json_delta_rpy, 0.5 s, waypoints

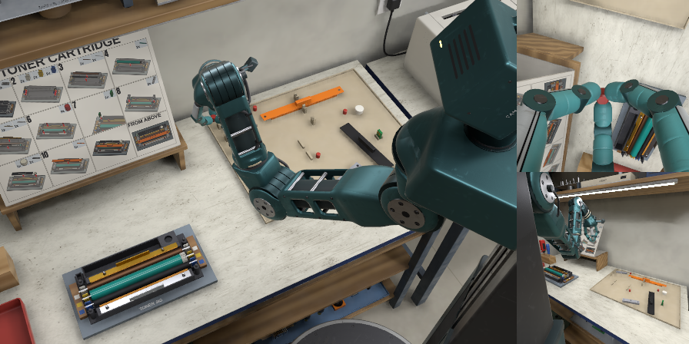R 551 -99 306, 17 -12 -98, -64 74 -20, 7, tips 0 -11 152, 10 6 152, -11 6 151. Base. Camera 36 581 1252, 30 -51 -80, -85 -53 3

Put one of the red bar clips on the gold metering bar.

{"arm": {"position": {"x": 39.4, "y": 140.7, "z": -4.9}, "rotation": {"roll": 4.0, "pitch": 2.7, "yaw": 3.1}, "grip": 0.00, "thumb": {"thumb_x": 0.0, "thumb_y": 8.4, "thumb_z": -3.8}, "index": {"index_x": -10.1, "index_y": -5.1, "index_z": -6.1}, "middle": {"middle_x": 11.2, "middle_y": -7.1, "middle_z": -6.0}}, "base": {"forward": 0.1, "left": 0.0, "turn_left": 0.0}}
